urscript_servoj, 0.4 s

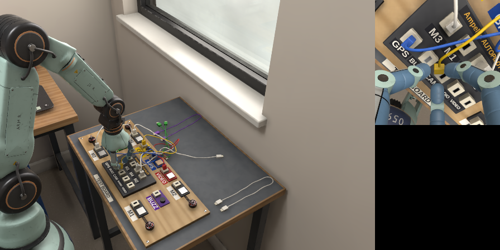R joints 5 6 134 6 28 80, 318 -19 72, 5 3 -100, 0 -100 -3, 21, tips 0 -18 147, 16 9 147, -17 9 146. Torso joints 228. Base. Camera -279 -744 934, 64 46 -61, 58 -81 0
servoj([0.0824, 0.0964, 2.3448, 0.1027, 0.4899, 1.4021])
rq_move(217)
set_thumb([0.000, -0.018, 0.147])
set_index([0.016, 0.009, 0.147])
set_middle([-0.017, 0.009, 0.146])
set_torso([0.228])
set_base([0.000, 0.000, 0.0000])

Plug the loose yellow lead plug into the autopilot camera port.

servoj([0.0868, 0.1156, 2.3488, 0.1180, 0.4593, 1.3829])
